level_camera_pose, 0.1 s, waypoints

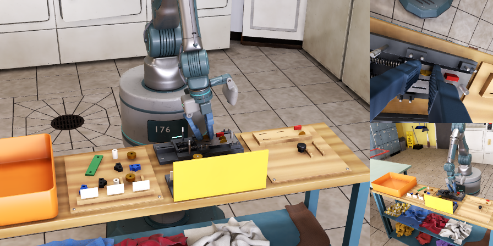R 73 881 1518, 17 98 5, 95 -18 24, 19. Base. Camera 1725, 0 48 87, 100 0 0
R518720629517598505595482524019 B500500500

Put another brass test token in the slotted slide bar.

R518720629517598504595482524029 B500501500
